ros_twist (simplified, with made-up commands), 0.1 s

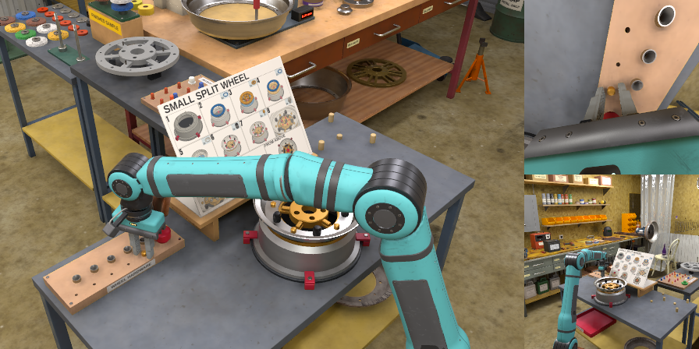R 613 518 13, 0 0 -100, 73 69 0, 25. Base. Camera -378 736 986, 70 -38 -60, -46 -89 2

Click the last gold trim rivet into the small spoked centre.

twist: {linear: {x: 0.000, y: 0.000, z: 0.000}, angular: {x: 0.00, y: 0.00, z: 0.00}}
gripper: {position: 0.009}
cmd_vel: {linear: {x: 0.000, y: 0.000}, angular: {z: 0.00}}
